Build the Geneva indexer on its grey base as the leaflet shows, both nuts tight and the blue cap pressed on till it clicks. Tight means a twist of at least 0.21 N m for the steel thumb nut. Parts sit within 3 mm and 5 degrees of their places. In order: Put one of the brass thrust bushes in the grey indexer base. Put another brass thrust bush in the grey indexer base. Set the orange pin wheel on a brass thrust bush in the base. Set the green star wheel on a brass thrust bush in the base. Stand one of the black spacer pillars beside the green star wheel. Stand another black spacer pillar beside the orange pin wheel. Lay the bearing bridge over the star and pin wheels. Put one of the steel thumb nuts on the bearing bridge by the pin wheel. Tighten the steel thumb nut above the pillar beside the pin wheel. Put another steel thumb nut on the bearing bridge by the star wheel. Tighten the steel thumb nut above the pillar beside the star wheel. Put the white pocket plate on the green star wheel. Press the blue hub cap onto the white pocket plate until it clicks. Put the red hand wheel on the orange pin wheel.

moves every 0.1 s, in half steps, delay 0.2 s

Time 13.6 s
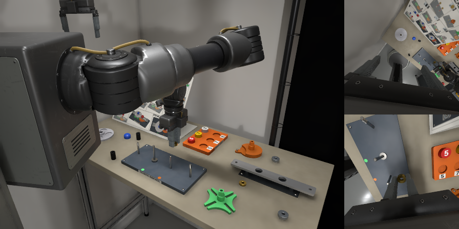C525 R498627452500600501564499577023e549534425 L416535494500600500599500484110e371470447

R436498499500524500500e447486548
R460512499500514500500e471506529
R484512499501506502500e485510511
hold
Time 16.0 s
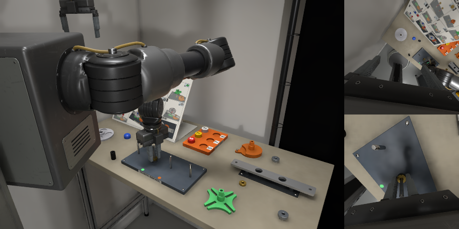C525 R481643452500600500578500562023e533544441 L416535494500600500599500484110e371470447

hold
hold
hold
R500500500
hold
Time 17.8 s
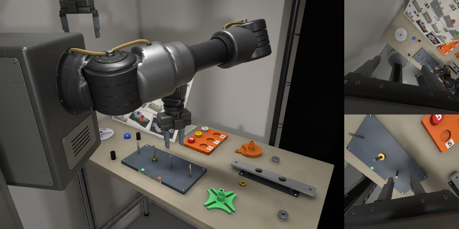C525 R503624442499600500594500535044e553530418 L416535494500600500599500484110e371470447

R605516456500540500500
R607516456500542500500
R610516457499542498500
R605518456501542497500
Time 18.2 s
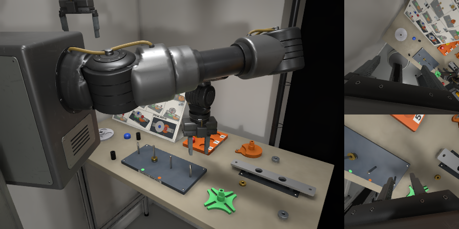C525 R524627434499600500600501508044e564534396 L416535494500600500599500484110e371469447

R604522457501540497500
R596532460500538500500
R582546467500532500500
R558550478499522498500
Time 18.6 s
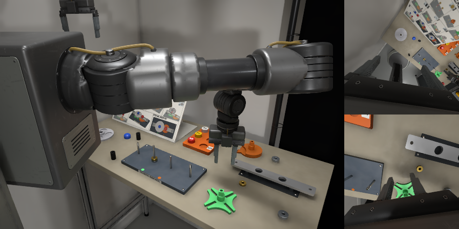C525 R546631425500600500598500479044e569538375 L416535494500600500599500484110e371469447

R534548487501512497500
R512532497
R502514499500502500500
hold
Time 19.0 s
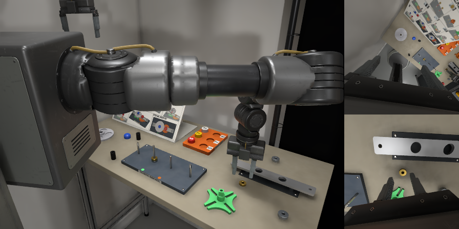C525 R558640420500600500593500463044e569541369 L416535494500600500599500484110e371469447

hold
hold
R500514500
R500528500
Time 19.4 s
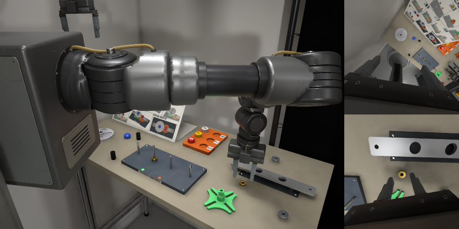C525 R558642420500600500593500463044e569541369 L416535494500600500599500484110e371469447

R499534498
R500530500
R499518498
hold
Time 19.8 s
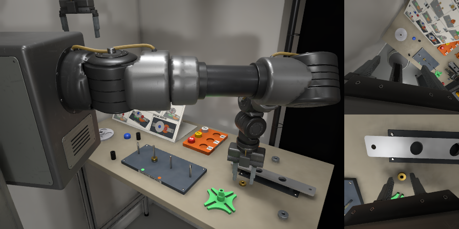C525 R558646420500600500593500463044e569542371 L416535494500600500599500484110e371469447

R499500498
R500500500502500499460
R500500500500500500460
R500500500500500500460
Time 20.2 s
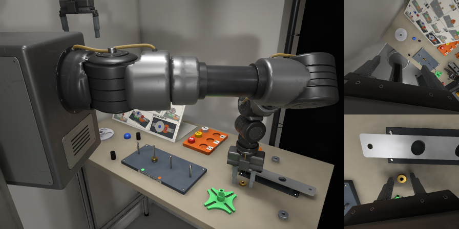C525 R559649420500600500593500463044e569543372 L416535494500600500599500484110e371469447

R500500500500500500467
hold
hold
R498496501
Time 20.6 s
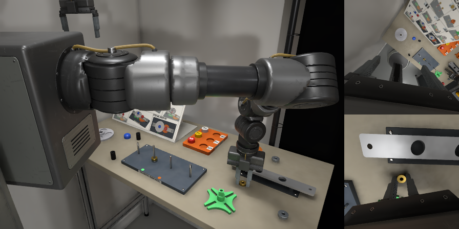C525 R559649420500600500593500463023e569543372 L416535494500600500599500484110e371469447

R496482502
R493466503500502500500
R475446507500510500500
R449434514500518500500
R423438524499528498500
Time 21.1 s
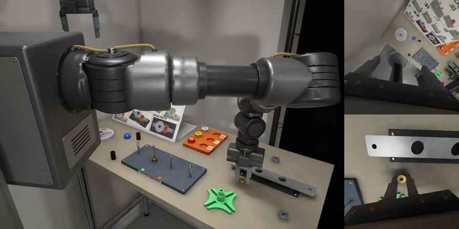C525 R558645420500600500592500462023e569542371 L416535494500600500599500484110e371469447

R402448531497534499500
R392464534498538501500
R387472536499540503500e484482595 Le500502500
R384478535501542502500e475478608
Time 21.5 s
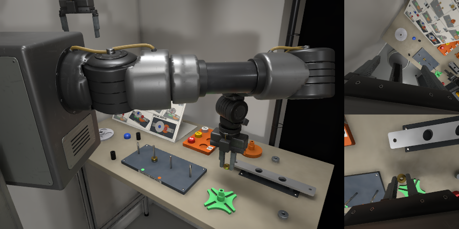C525 R542633425501600500583500445023e569540375 L416535494500600500599500484110e371469447

R387476536500542500500
R386478534498542501500
R386480534498542501500
R394488533500540500500
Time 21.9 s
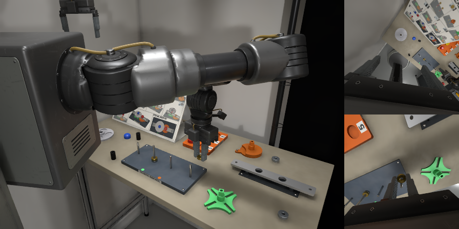C525 R520629432501600501565500424023e564536395 L416535494500600500599500484110e371470447

R406496530501534502500
R432510520501524502500
R461516511501516502500e469504543
R484514503e483502521
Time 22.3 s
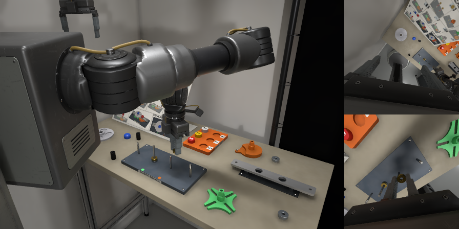C525 R500627439500600500544500410023e553535418 L416535494500600500599500484110e371470447

Re495502504
Le502502495
hold
hold
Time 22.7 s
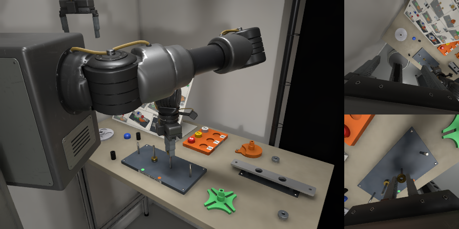C525 R497629440500600500539500408023e549535424 L416535494500600500599500484110e371470447

hold
hold
R500506500
R502514499
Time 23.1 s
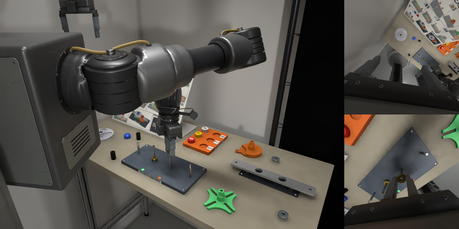C525 R497629440500600500539500408023e550535423 L416535494500600500599500484110e371469446

R502518499
R500520500
R500530500
R500540500
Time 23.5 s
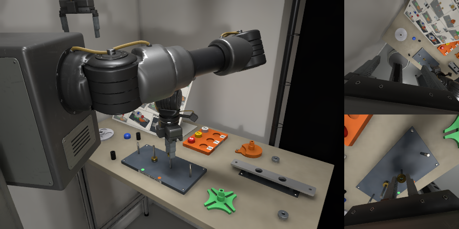C525 R497632440500600500539500408023e550537424 L416535494500600500599500484110e371469446

R500546500
R500546500
R500542500
R500534500
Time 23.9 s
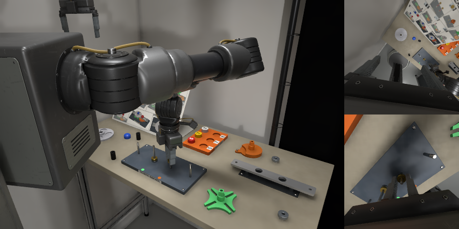C525 R497639439500600500539500408023e549542424 L416535494500600500599500484110e371469446

R500522500
hold
hold
hold
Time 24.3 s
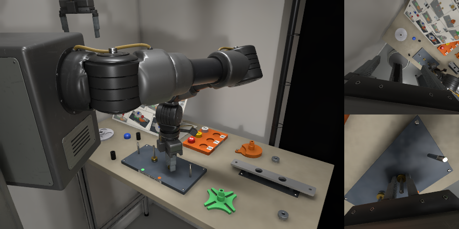C525 R497645439500600500539500408023e549548424 L416535494500600500599500484110e371469446

R500500500500500500517
hold
hold
hold
R505494502
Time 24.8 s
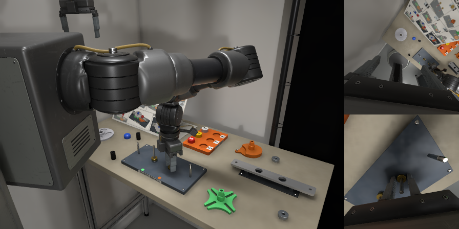C525 R497645439500600500539500408037e549548424 L416535494500600500599500484110e371469446

R515486504500502500500
R534478513500506500500
R558474522500510500500
R579476530500512500500
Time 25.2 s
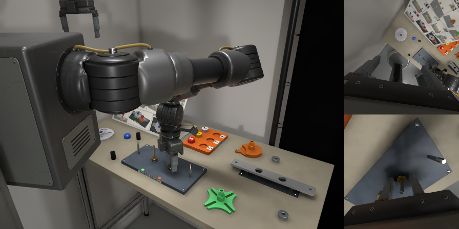C525 R498644440500600500539500408040e549547423 L416535494500600500599500484110e371469446

R595476534500514500500e535468447
R602478535500514500495e530474449
R605478538500516500500e528478454
R604480536499516498500
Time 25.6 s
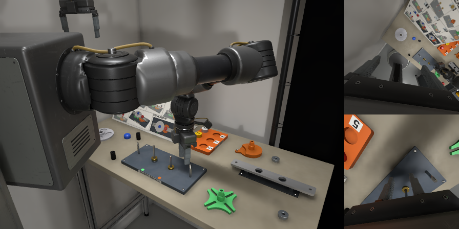C525 R512640445500600500532500405040e556542414 L416535494500600500599500484110e371470446

R606480540499516498500
R603480539500516500500
R603478539500516500500
R603478539502516499500
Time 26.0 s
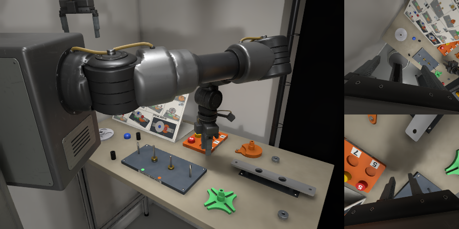C525 R533635453500600500521500402035e560538406 L416535494500600500599500484110e371470446

R603478539501516497500
R605480538501516497500
R605482538499516498500e486492533
R600488536500516500500e480494542
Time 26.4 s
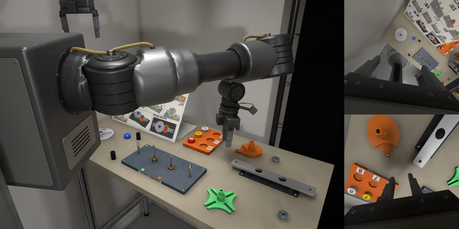C525 R554631460499600500511500401035e561537405 L416535494500600500599500484110e371470446

R591494535499514498500
R572504527501510497500
R543516518501506497500
R523518507
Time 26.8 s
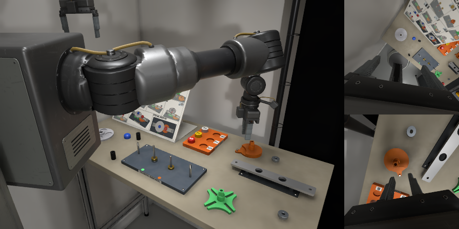C525 R574629467499600500500500400035e556536413 L416535494500600500599500484110e371469446

R508510503
hold
hold
hold
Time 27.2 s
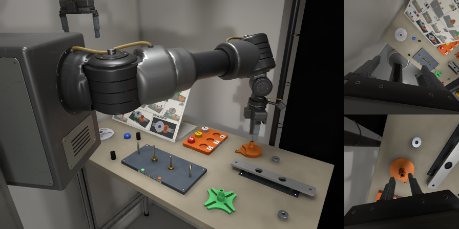C525 R580631469500600500497500400035e553539418 L416535494500600500599500484110e371470446

R498508501
R497520499
R497532499
R497534499
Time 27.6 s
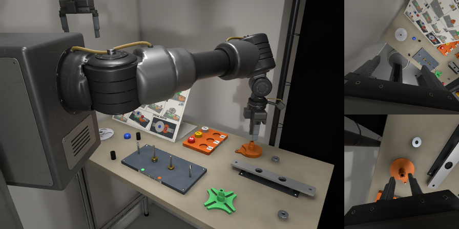C525 R580632469500600500497500400035e554540418 L416535494500600500599500484110e371469446

R497532499
R500524500
hold
R499504498
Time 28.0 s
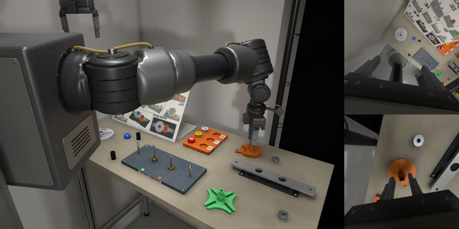C525 R579638469500600500497500400035e553543419 L416535494500600500599500484110e371470446

hold
R499500498500500500465
hold
hold
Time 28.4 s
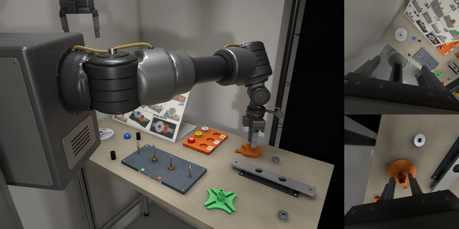C525 R579640469500600500497500400035e553545419 L416535494500600500599500484110e371470446

hold
hold
hold
R496492500500496500500
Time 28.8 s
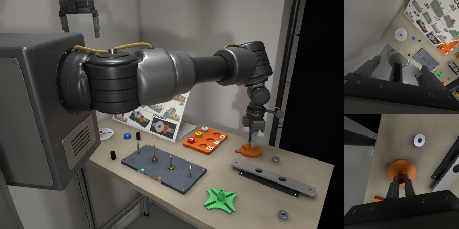C525 R579640469500600500497500400015e553545419 L416535494500600500599500484110e371470446

R488480497500490500500
R476470491500480500500
R465466485500470500500
R455470483500462500500
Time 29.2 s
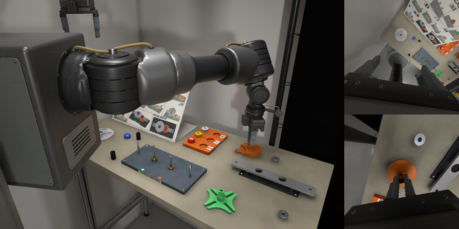C525 R578638469500600500502500400015e553543418 L416535494500600500599500484110e371470446

R453474484500460500500
R453480484500458500500
R453482484501458502500
R452484482499460503500
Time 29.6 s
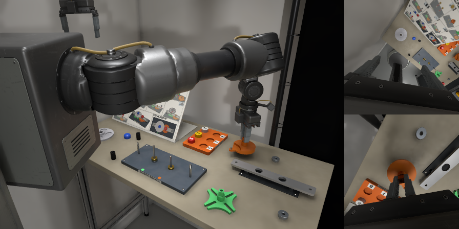C525 R570633466501600500527500404015e557538412 L416535494500600500599500484110e371470446

R452484482498460501500
R452486482500460500500e505482487
R452488482500458500500
R450486483500458500500
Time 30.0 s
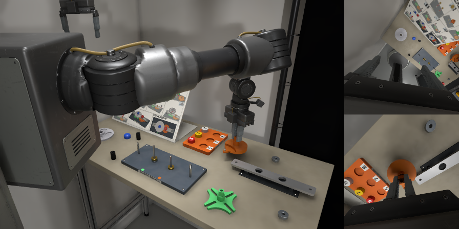C525 R560630462500600500553500415015e559535408 L416535494500600500599500484110e371470446

R450486483500458500500
R452486482500460500500
R454488481498460501500
R455488483498460501500
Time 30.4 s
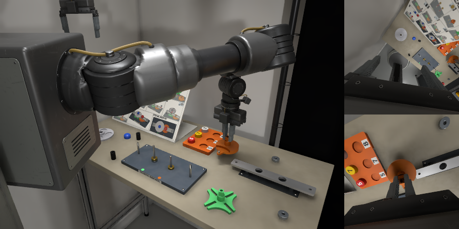C525 R551628459501600500575500434015e560532405 L416535494500600500599500484110e371470446

R453488484501460502500
R451486485501458502500
R452486482500458500500
R452486482500458500500e497484503
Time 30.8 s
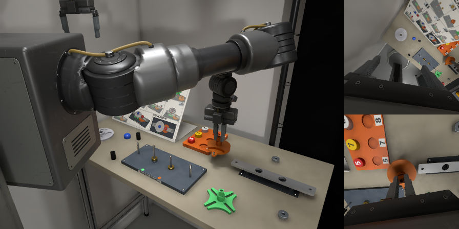C525 R542626456500600500590500456015e561531404 L416535494500600500599500484110e371470446

R452486482500460500500
R452486482500460500500
R453486484500460500500
R452488482498458501500
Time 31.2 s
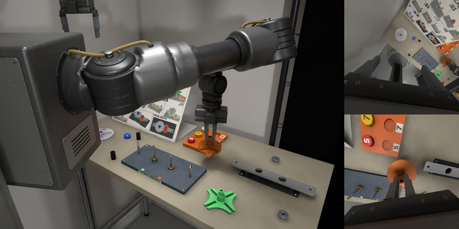C525 R533623452500600500599500483015e560528405 L416535494500600500599500484110e371469446

R452488482498460501500
R452488482500460500500
R453486484500460500500
R453486484500458500500
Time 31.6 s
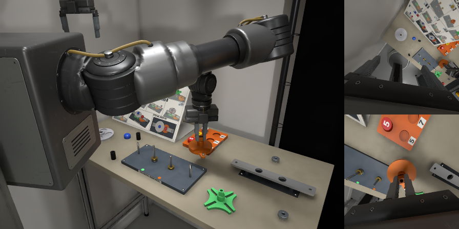C525 R524621449500600500599500511015e559527407 L416535494500600500599500484110e371470446

R453486484500458500500e486484522
R452488482500460500500e486484522
R452488482500460500500e481486526
R452490482498460501500e485490525
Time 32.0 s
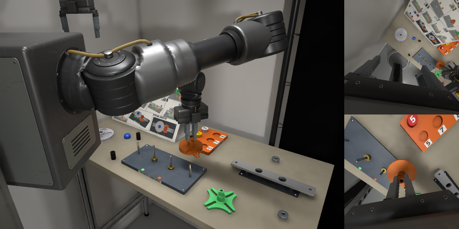C525 R515619446501600500592499539015e557525410 L416535494500600500599500484110e371469446

R453490484498458501500e482490528
R452494482500460500500e477492532
R453498484500460500500e479494531
R458506484501464502500e478500530
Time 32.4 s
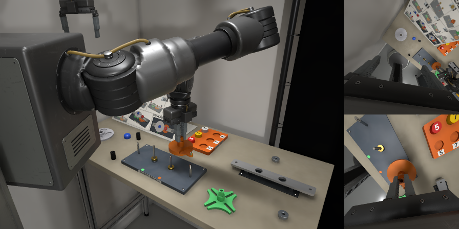C525 R505617443500600500578500563015e553523416 L416535494500600500599500484110e371470446

R468512488498472501500
R481514491500482500500
hold
R497502497
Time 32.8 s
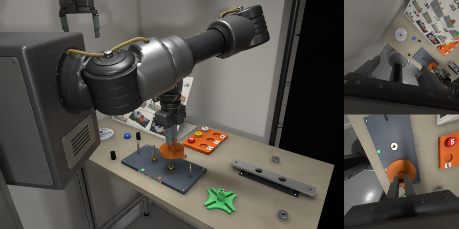C525 R498619440500600500562500579015e549522422 L416535494500600500599500484110e371469446

hold
hold
R498502501
R498508501
R498514501
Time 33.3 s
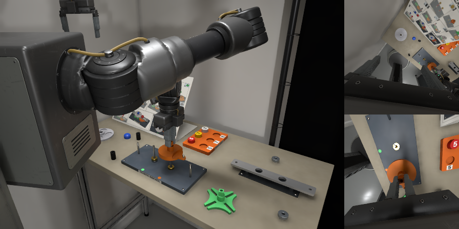C525 R497620439500600500560500580015e548523423 L416535494500600500599500484110e371469447

R499516498
R499524498
R499532498
R500540500
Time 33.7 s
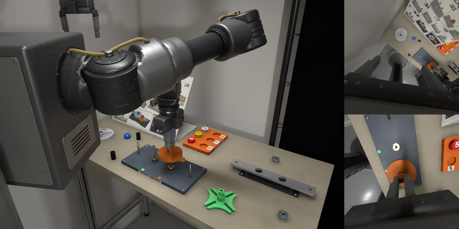C525 R497623440500600500560500580015e548525424 L416535494500600500599500484110e371469447

R500540500
R500536500
R499528498
R499516498
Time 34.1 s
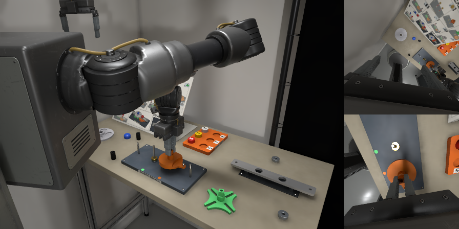C525 R497630439500600500560500580015e548531425 L416535494500600500599500484110e371469447

R499506498
R498500501
hold
hold
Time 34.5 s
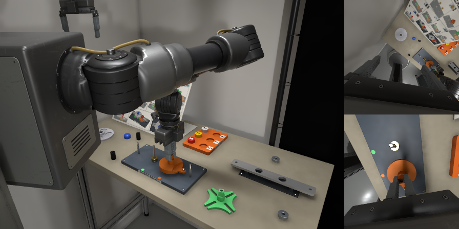C525 R497634439500600500560500580015e548535426 L416535494500600500599500484110e371469447

hold
hold
R498498501
hold
hold
R498498501500500500516
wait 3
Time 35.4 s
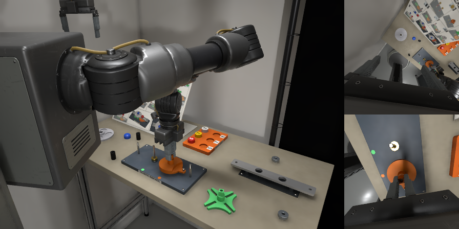C525 R497634439500600500560500580015e548535426 L416535494500600500599500484110e371469447

hold
hold
R501492497
R504478494500498500500
R516464482500494500500
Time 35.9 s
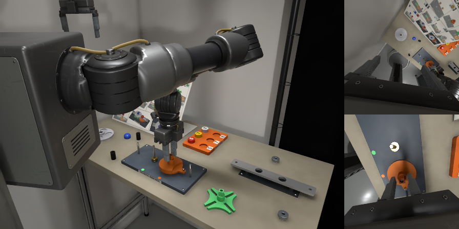C525 R497634440500600500560500580031e548535426 L416535494500600500599500484110e371469447

R536458464500490500500
R558464443500486500504e554476416
R576480426500482500500e565492387
R583496418500478500500e564510370
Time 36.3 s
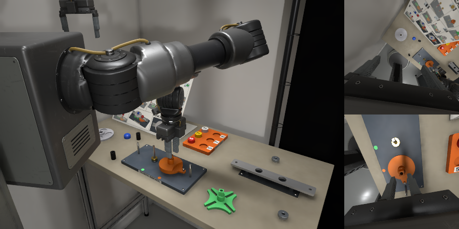C525 R500628436500600500557500582031e551531421 L416535494500600500599500484110e371469447

R585504417498478501500
R585508417497478499500
R583510418499478498500
R578514420499478498500
